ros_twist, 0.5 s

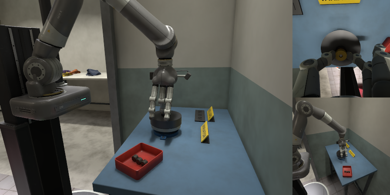R 540 176 113, -1 0 -100, 7 -100 0, 25, tips 0 -26 175, 30 102 174, 0 22 177, -30 95 176. Base. Camera 781 -529 361, -41 87 -26, 91 41 -4

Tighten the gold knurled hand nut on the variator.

twist: {linear: {x: -0.002, y: 0.000, z: 0.001}, angular: {x: 0.00, y: 0.00, z: -0.78}}
gripper: {position: 0.010}
thumb: {thumb_x: 0.000, thumb_y: 0.000, thumb_z: 0.000}
index: {index_x: 0.000, index_y: 0.000, index_z: 0.000}
middle: {middle_x: 0.000, middle_y: 0.000, middle_z: 0.000}
ring: {ring_x: 0.000, ring_y: 0.000, ring_z: 0.000}
cmd_vel: {linear: {x: 0.000, y: 0.000}, angular: {z: 0.000}}
